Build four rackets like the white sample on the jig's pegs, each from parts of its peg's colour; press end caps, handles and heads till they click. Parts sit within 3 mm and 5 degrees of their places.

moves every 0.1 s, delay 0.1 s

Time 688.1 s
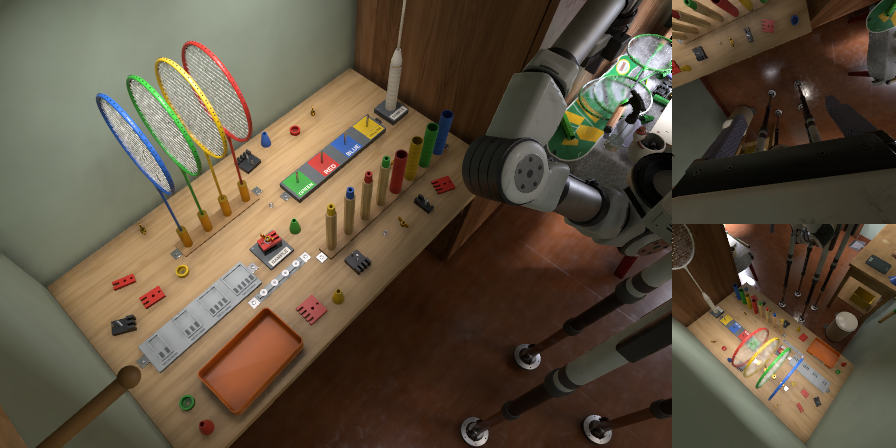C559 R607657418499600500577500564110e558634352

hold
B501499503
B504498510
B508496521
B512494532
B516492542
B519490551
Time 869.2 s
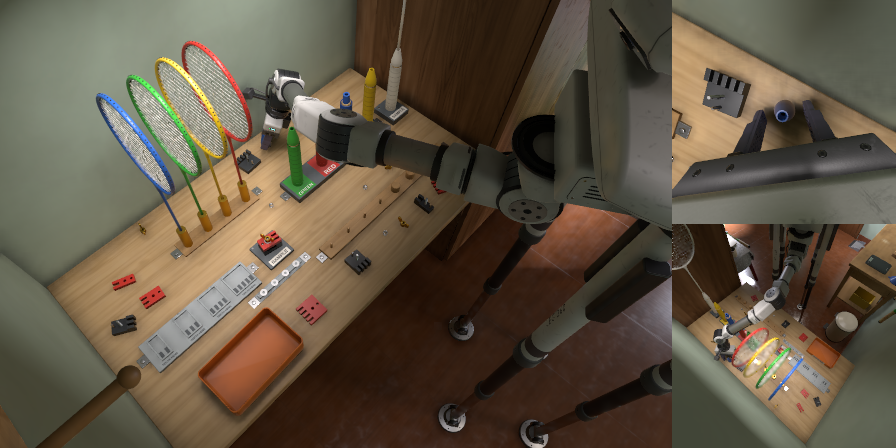C559 R447770483466594502506500600051e502679407

R499504500
hold
hold
hold
R500500500500500500474
hold
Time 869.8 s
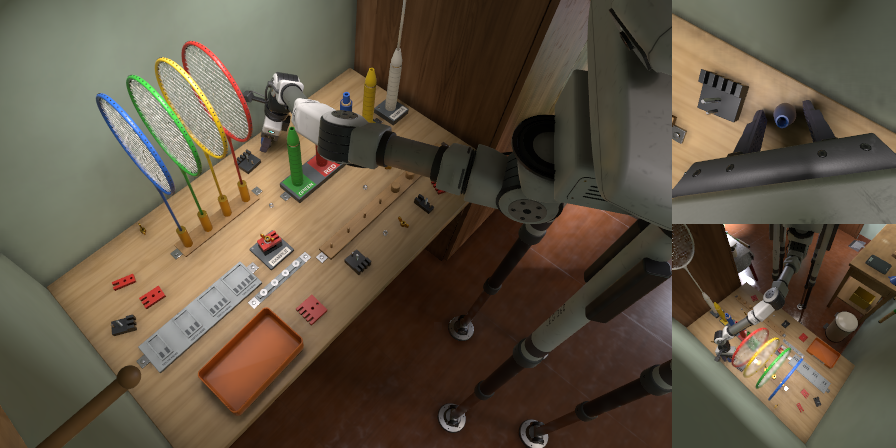C559 R446772483466594502506500600051e502681408

hold
hold
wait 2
R500500500500500500496
R500499500
R500497500
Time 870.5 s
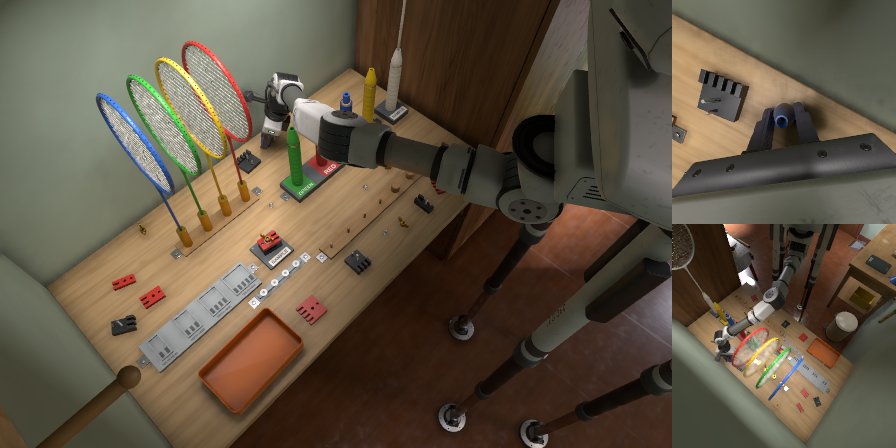C559 R446772483466594502506500600028e502681408

R501493500
R502486500
R503477500
R505468500
R509462500
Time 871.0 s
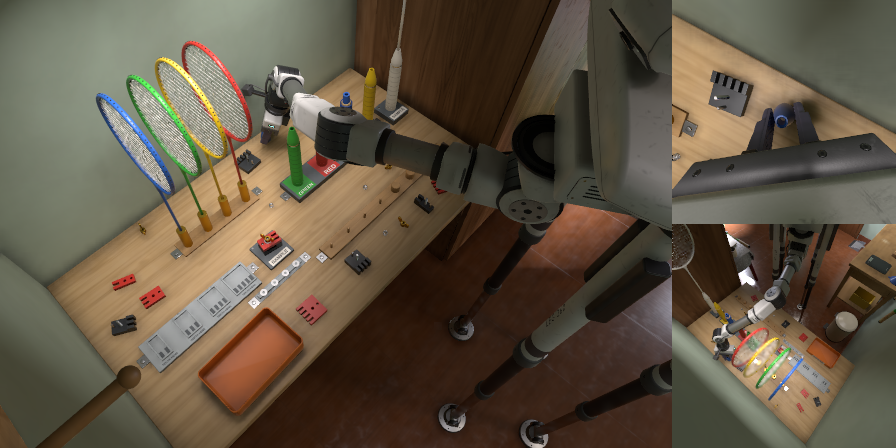C559 R447765483465594502506500600028e501677406

R515458500
R521455499
R527455499
R532458499
R536461499
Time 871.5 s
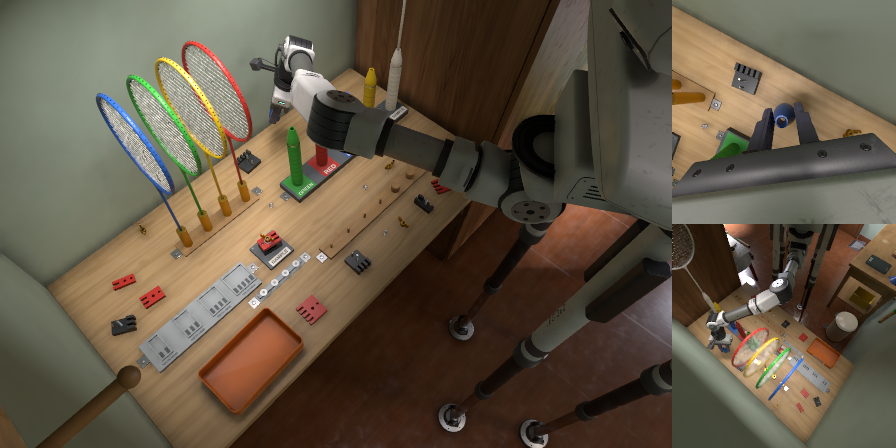C559 R457743483465594502507500600028e499661400

R538462499
R539462499
R540462499
R540463499e505477493
R540464499e502487493
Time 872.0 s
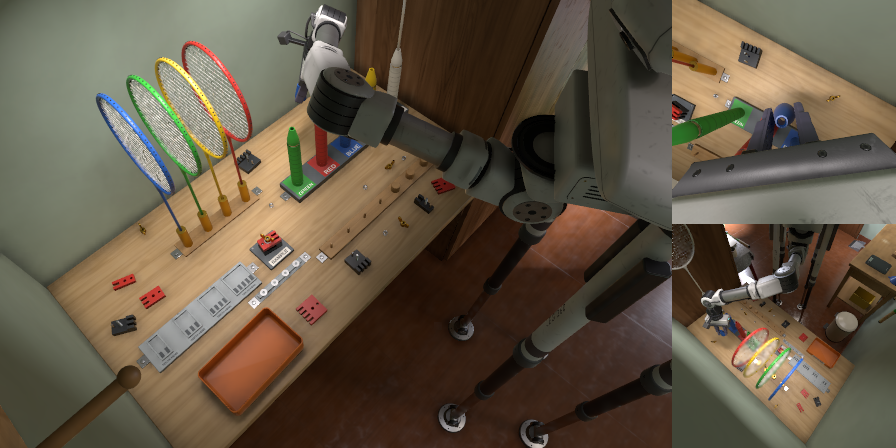C559 R477723483465594502507500600028e501645395

R541468498e498499492
R541473496e499499495
R540484495e499501497
R536494494e498506499
R528506495e497511501
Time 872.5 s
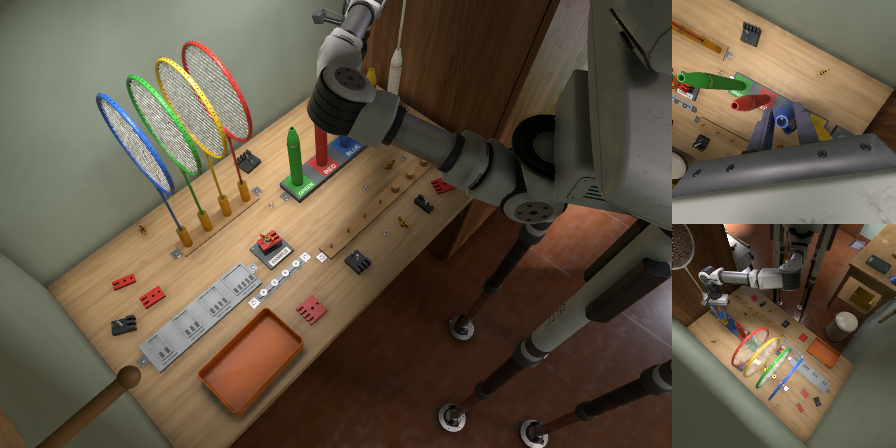C559 R498710481465594502507500600028e501641392

R517513497
R509514498
R504511499
R502507500
R500504500
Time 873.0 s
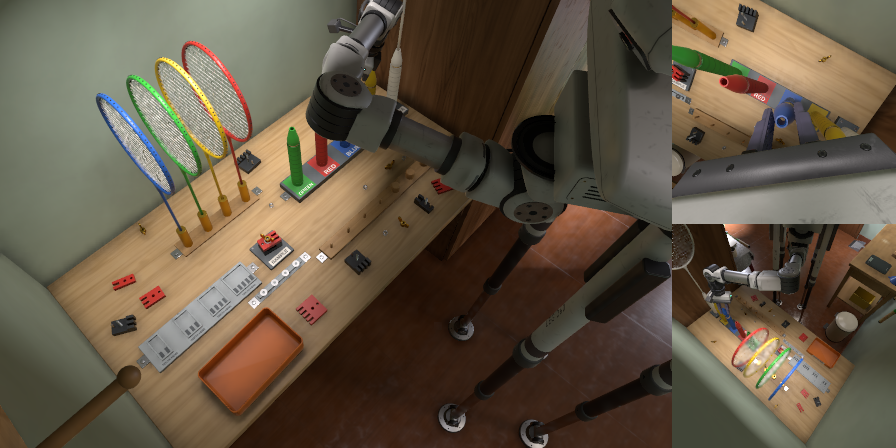C559 R504715479465594502506500600028e500645393

hold
hold
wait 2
R501506501
R501511501
R501514500
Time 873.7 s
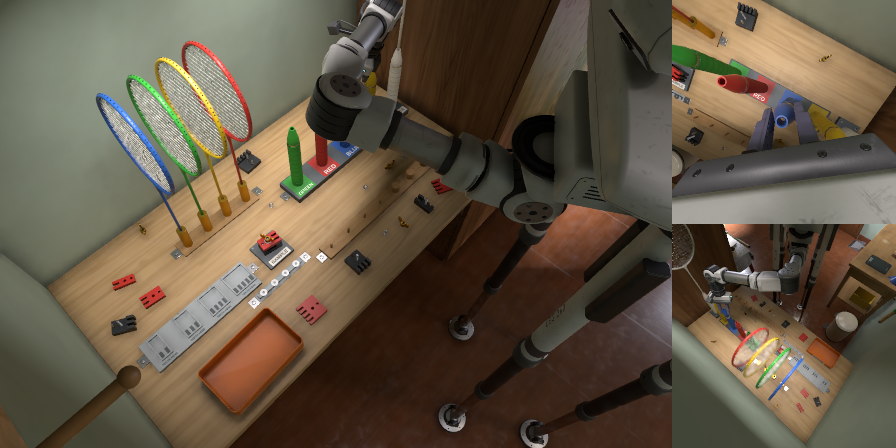C559 R504716480465594502506500600028e500646393

R500513500
R500515500
R499517500
R499512500
hold
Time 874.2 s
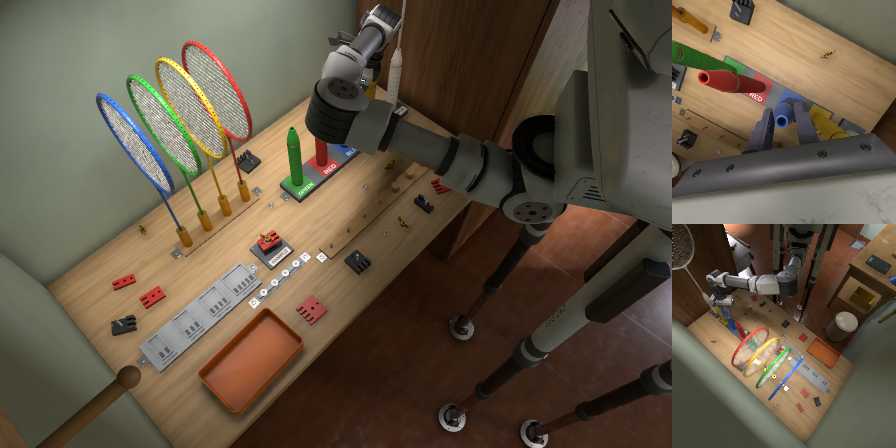C559 R504724480465594502506500600028e499650394

hold
R500501500501500500523
hold
R500501500500500500500
hold
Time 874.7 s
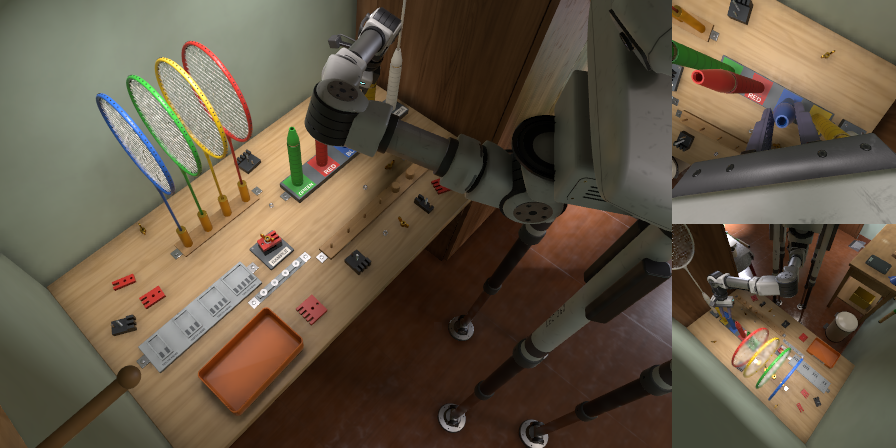C559 R504725480465594503507499600037e499650394

hold
hold
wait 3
R501496500500500500484
R503490499
R506479498500501501500
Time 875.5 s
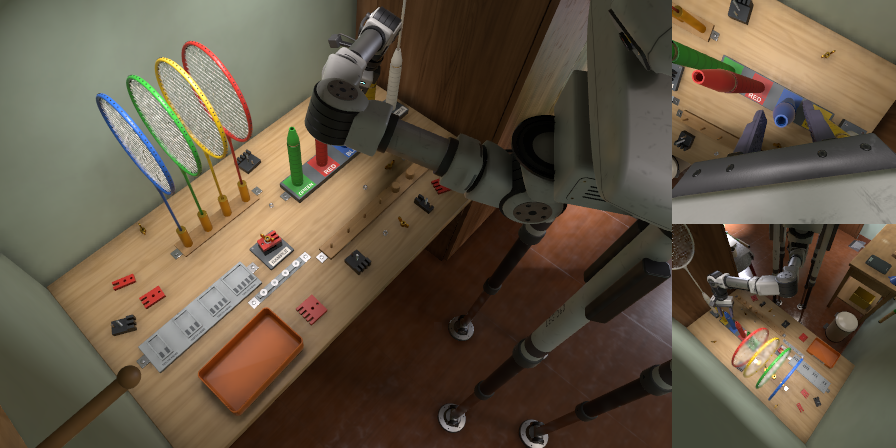C559 R505724480465594502507500600051e499650394

R508470495500503502500
R506465489500505503500
R502466481500507503500e500483477
R493474472501508504500e493498463
R484484464501509506500e491504451
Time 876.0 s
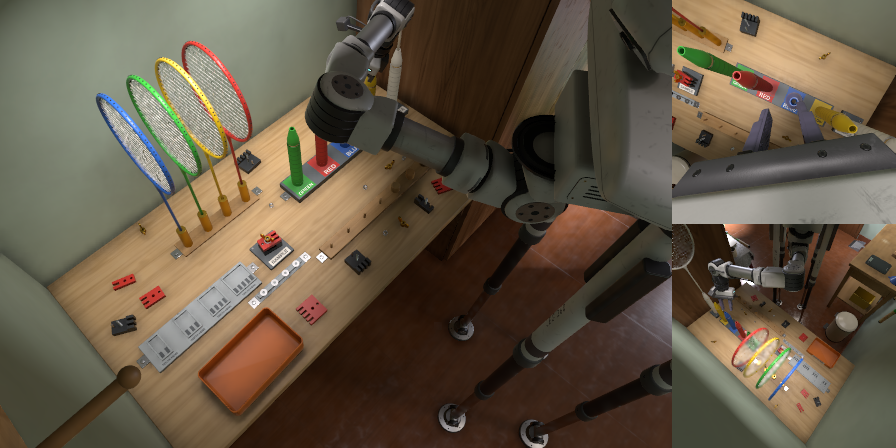C559 R507709474461592506515500599035e500642388

R476496457501510506500e495502444
R472504454501511507500e499501438
R468512454502510507500
R466517456502510507500
R464521458502510506500
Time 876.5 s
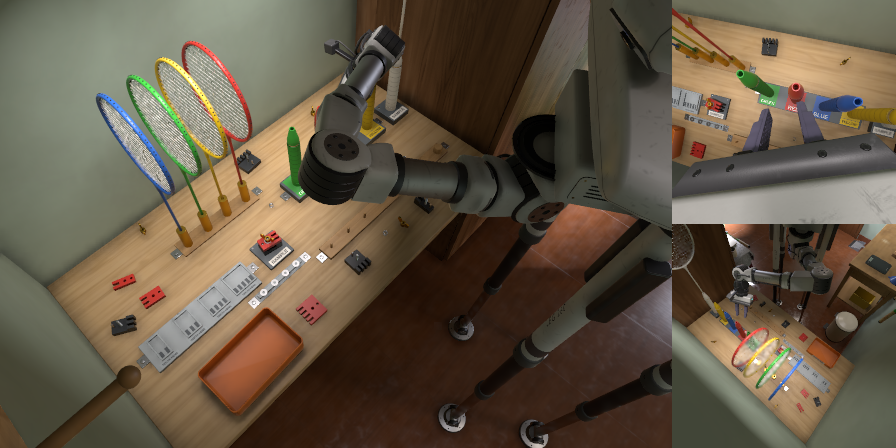C559 R493710452452586516532500595035e498643360

R463522460503510507500
R461525463503509507500
R460526466503509507500
R459528469503509506500
R458528471503509506500
